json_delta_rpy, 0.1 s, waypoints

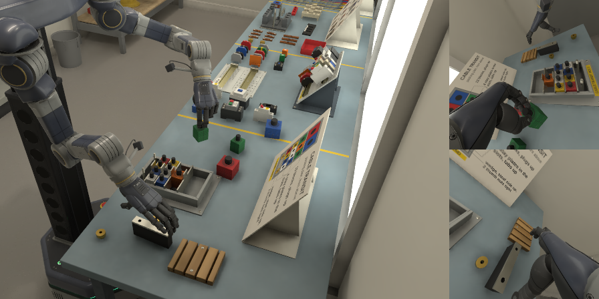R 480 -314 98, -1 -9 -100, 100 -10 0, 96, tips 15 -36 106, 21 130 107, 4 130 108, -12 131 105, -31 124 85. L 477 84 168, 0 0 -100, -55 83 0, 10, tips 15 -34 124, 24 -59 125, 6 -60 125, -10 -41 57, -22 -41 52. Base. Camera 877 -953 960, -22 74 -63, 95 32 5

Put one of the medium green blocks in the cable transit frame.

{"right": {"position": {"x": -0.2, "y": 0.3, "z": -0.1}, "rotation": {"roll": 0.0, "pitch": -0.4, "yaw": 0.4}, "thumb": {"thumb_x": 0.1, "thumb_y": 0.5, "thumb_z": 0.7}, "index": {"index_x": -0.1, "index_y": -0.1, "index_z": 0.1}, "middle": {"middle_x": 0.0, "middle_y": -0.1, "middle_z": -0.3}, "ring": {"ring_x": 0.1, "ring_y": 0.2, "ring_z": -0.1}, "little": {"little_x": -0.1, "little_y": 0.5, "little_z": -0.7}}, "left": {"position": {"x": -3.4, "y": -39.9, "z": 0.5}, "rotation": {"roll": -0.2, "pitch": -0.1, "yaw": 13.1}, "grip": 0.00, "thumb": {"thumb_x": 1.2, "thumb_y": -9.3, "thumb_z": -2.9}, "index": {"index_x": -1.2, "index_y": 5.4, "index_z": -1.8}, "middle": {"middle_x": -0.2, "middle_y": 4.2, "middle_z": -1.8}, "ring": {"ring_x": 0.0, "ring_y": -0.4, "ring_z": -0.6}, "little": {"little_x": 0.0, "little_y": -1.0, "little_z": -0.9}}, "base": {"forward": 0.7, "left": 0.1, "turn_left": 0.0}}
